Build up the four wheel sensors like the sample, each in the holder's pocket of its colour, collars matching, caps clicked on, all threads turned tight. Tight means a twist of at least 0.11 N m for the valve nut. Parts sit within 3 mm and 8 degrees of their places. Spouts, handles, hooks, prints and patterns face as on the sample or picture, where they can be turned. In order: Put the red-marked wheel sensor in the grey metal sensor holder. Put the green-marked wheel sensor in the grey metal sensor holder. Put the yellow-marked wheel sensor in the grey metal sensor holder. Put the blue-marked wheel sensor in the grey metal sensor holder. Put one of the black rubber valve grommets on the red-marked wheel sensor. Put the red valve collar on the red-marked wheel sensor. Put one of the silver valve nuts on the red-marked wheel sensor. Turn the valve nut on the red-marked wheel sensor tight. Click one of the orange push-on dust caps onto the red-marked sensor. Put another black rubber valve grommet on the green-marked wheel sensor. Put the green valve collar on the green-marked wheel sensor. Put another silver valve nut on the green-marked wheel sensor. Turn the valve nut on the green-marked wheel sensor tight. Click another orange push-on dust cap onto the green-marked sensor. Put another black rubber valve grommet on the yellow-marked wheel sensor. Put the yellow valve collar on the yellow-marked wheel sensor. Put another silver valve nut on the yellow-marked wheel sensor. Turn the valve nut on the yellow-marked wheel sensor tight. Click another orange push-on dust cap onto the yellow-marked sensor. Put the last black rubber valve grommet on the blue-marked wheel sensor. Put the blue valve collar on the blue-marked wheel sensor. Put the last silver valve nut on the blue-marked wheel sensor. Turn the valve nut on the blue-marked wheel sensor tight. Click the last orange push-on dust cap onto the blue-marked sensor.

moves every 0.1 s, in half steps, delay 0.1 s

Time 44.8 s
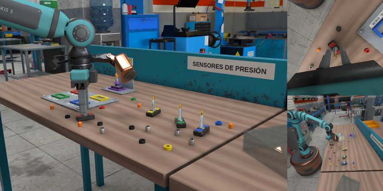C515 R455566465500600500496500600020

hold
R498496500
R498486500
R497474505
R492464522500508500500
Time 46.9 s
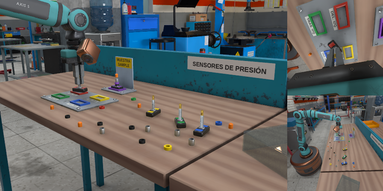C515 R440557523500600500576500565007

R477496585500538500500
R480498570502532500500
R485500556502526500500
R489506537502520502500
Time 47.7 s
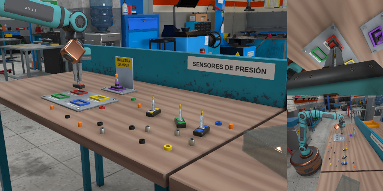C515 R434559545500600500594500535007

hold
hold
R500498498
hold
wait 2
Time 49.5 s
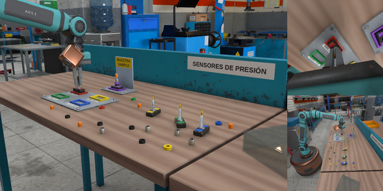C515 R434564545501600501595499532007

hold
R499498494498500500500
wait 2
R499498494498500500523
hold
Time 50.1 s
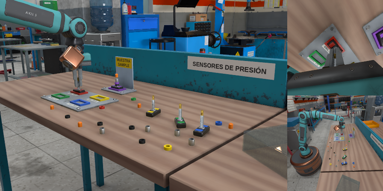C515 R434565545500600501595499533007

hold
hold
R498496500
R498484498
R498470498
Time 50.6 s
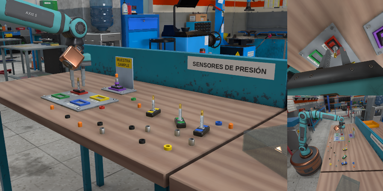C515 R434565544500600500595500533030

R500442498500502500500
R501422496
R515418483500504500500
R529428463500504500500
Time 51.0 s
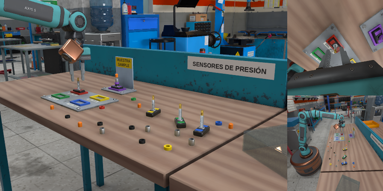C515 R434557545500600500595500532030

R554452438500506500500
R573470417502506500500
R588488402500506500500
R591494399500506500500
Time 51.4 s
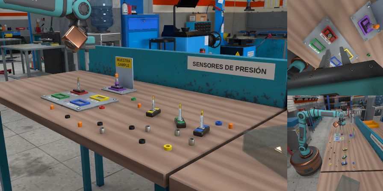C515 R442547536500600500596500529030

R593500399500508500500
R591500399500508500500
R593500397500508500500
R591498397500506498500
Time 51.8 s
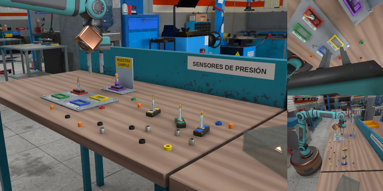C515 R459547519499600500597501525030

R593498397500506498500
R591498397500508498500
R593500397
R591500397498508500500
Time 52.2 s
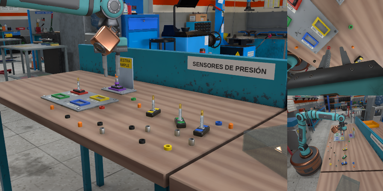C515 R475547501500600501598500521030

R591500397498508500500
R591500399500508498500
R591500399500506498500
R591498399500506498500
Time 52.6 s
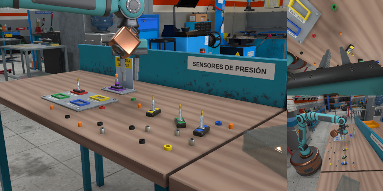C515 R490548485499600500599501517030

R592500401500506500500
R592500401500508500500
R588502404500508498500
R583502407498506498500
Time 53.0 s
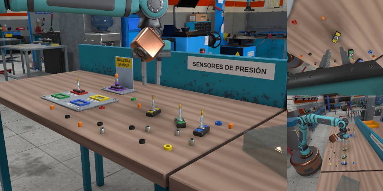C515 R509548466499600501599501513030

R569506420498506498500
R556514437
R538520457500504498500
R525522472
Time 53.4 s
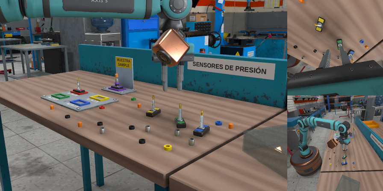C515 R523550451499600500600501509030

R511520485
R505516493
R500508498
R498502500
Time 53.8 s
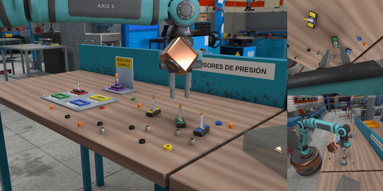C515 R526554447500600500600500508030

hold
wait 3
R496496503
R497496505
hold
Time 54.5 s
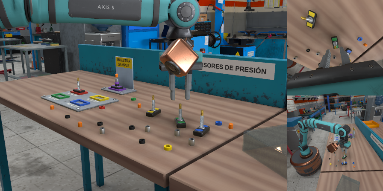C515 R526554447500600500600500508030

hold
hold
R498508500
R500522502
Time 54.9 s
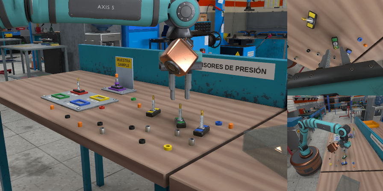C515 R526554448500600500600500508030

R500544502
R500556502
R496554501
R496540501
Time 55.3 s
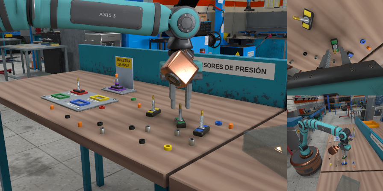C515 R527562448500600500600500508030

R496520501
R498506500
hold
hold
